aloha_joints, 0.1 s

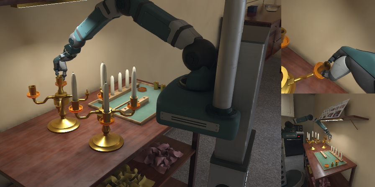R joints 12 58 70 13 1, 778 -138 971, 4 0 -100, 97 -23 4, 11, tips 16 30 124, 15 69 125, 6 44 64. Torso joints 735. Base. Camera -178 981 1503, 38 -83 -40, -90 -43 2
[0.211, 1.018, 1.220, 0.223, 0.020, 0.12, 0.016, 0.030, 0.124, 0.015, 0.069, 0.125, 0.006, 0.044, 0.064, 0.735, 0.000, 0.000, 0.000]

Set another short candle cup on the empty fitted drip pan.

[0.211, 1.035, 1.218, 0.213, 0.020, 0.00, 0.023, 0.077, 0.096, 0.025, 0.020, 0.095, 0.007, 0.045, 0.063, 0.735, 0.000, 0.000, 0.000]
